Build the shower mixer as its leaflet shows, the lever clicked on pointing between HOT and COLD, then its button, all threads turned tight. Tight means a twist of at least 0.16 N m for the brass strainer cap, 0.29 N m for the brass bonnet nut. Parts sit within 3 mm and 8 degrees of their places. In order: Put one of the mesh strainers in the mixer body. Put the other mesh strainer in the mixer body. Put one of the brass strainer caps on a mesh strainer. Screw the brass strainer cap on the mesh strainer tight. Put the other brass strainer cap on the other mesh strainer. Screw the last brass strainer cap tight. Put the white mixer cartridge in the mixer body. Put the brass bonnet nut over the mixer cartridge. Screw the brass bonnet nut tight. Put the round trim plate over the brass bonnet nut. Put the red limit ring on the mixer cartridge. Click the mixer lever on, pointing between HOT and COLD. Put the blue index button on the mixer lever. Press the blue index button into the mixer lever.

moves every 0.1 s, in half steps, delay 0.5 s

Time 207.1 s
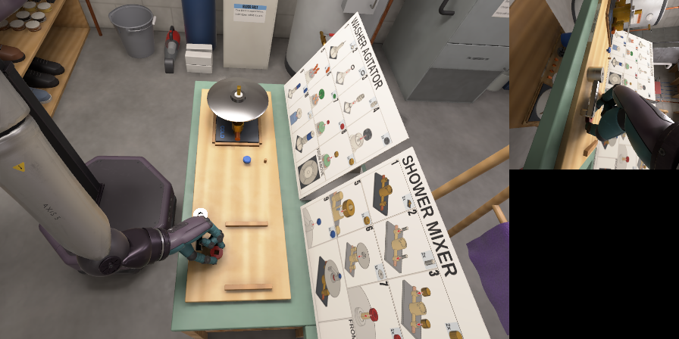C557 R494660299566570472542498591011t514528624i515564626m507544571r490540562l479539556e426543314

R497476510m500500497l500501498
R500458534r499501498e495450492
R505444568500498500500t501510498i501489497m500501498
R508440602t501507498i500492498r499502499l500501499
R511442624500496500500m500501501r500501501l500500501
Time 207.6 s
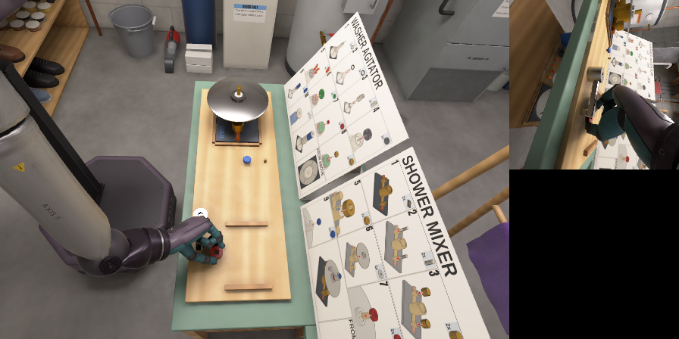C557 R494660299566570472542497591011t514528624i515564626m507544567r491540559l479540554e426543314

R510444636500496500500m500500502
R511448642500494500500r500500502e500444504
R511450644e496454502
R511450646500494500500
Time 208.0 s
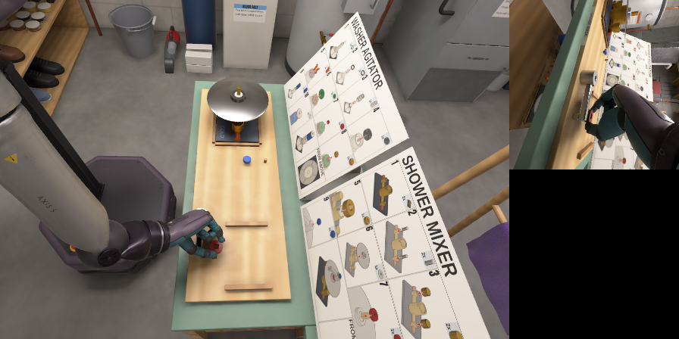C557 R494656302565570472542498591012t514528624i516564626m507544564r490542556l478541552e425537313

R509452646502494500500
R509452646502494500500
R509456646502494500500
R511456646500494500500
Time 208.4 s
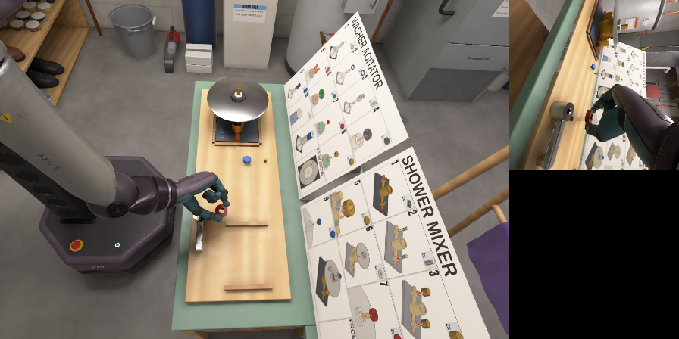C557 R495648321566570473540498591013t514527624i515564626m507544565r490542558l478541552e426526313

R511458646500494500500e552478537
R511458646500494500500e563480550
R509462646500494500500e573482561
R509462648e580480572
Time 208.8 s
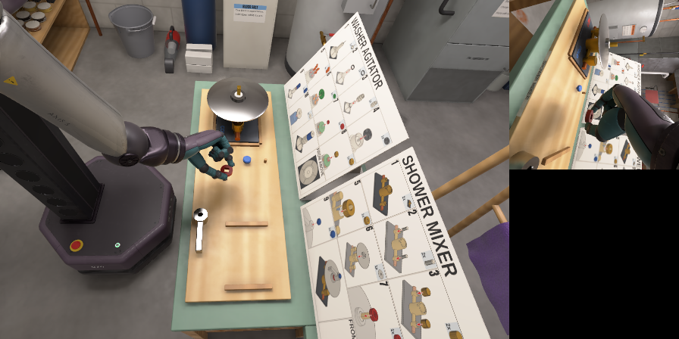C557 R497641343566570475538498592013t514527624i515564626m507544565r490542558l478541553e427521314

R509466644500496498500t499508499m500500501r500499500l501500501e583480580
R508470640500496498500e579484582
R507480622500496500500e568492577
R506490596e555500567
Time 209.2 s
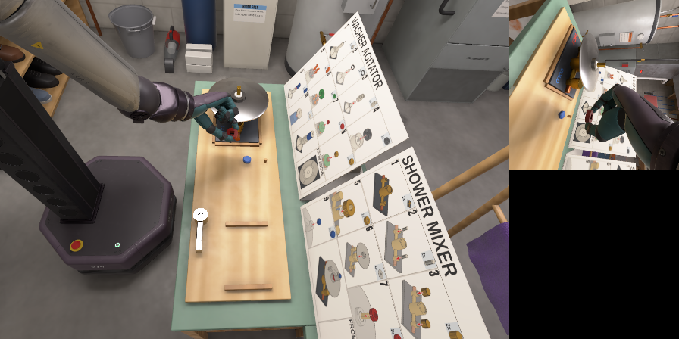C557 R500634366567570477535497594013t514527624i515564626m507544565r490542558l478541553e434517320

R503498564500498500500e537506544
R500502536
hold
R499500506
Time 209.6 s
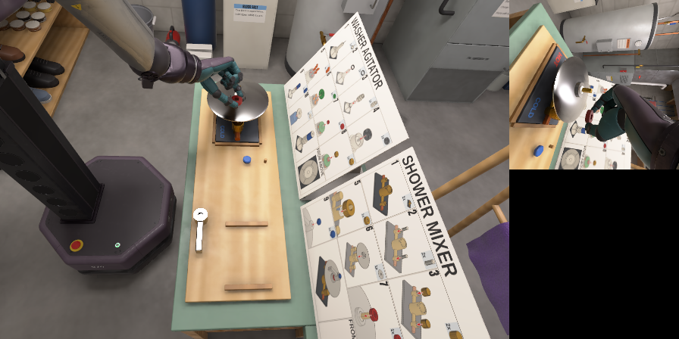C557 R502629388568570478533497594013t513527625i515564626m507544566r490542559l479541553e446514331

Rt502508498
hold
hold
R498504498500496500500
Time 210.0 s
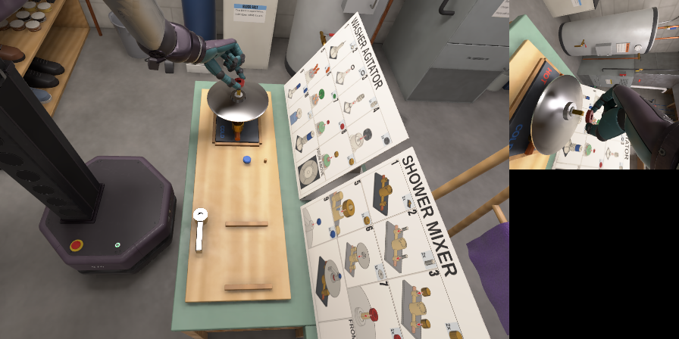C557 R502628400568570479532497595013t513527625i515564626m507544566r490542559l479541553e453514340

R498510498502494500500
R498514496502494500500
R498514498
R500514498
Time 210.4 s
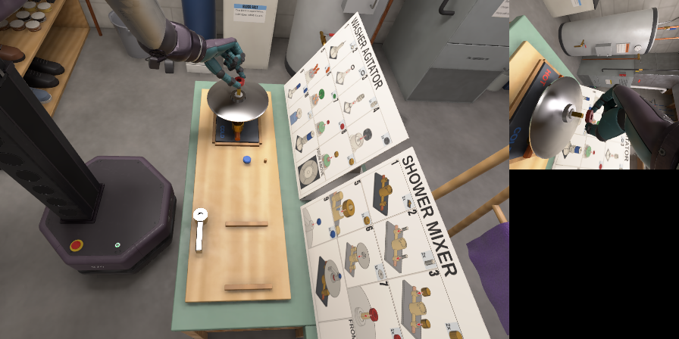C557 R503628401568570479532497595013t514527625i515564626m507544566r490542559l479541553e454515340

R498516500
R498522500
R498528500
R498532500t501509498
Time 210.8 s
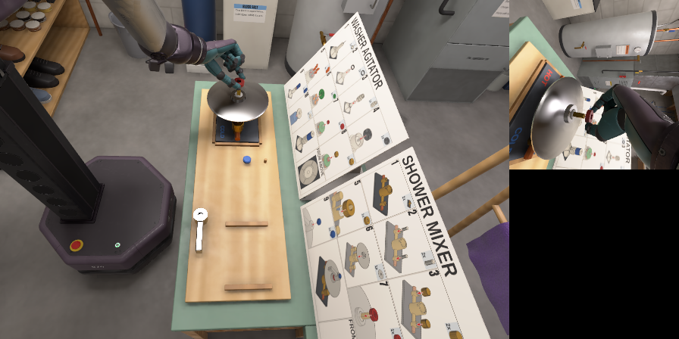C557 R502630401569570481529497595013t514527625i515564626m507544566r490542559l479541553e453516339

R498532500t501508498
hold
R498512500
hold
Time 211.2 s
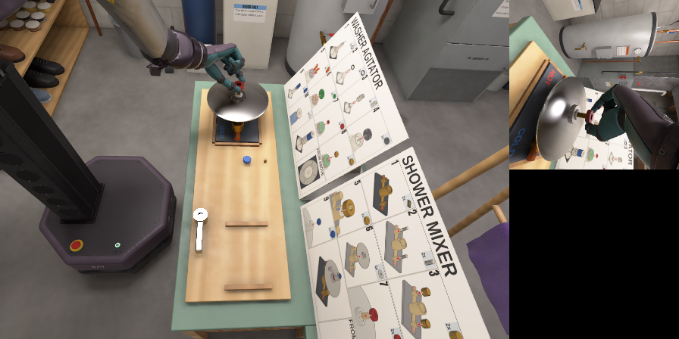C557 R503632401569570482529496596013t513527624i515564626m507544566r490542559l479541553e453519338

hold
hold
Rt501506499i501494499
Rt500502500i500498500
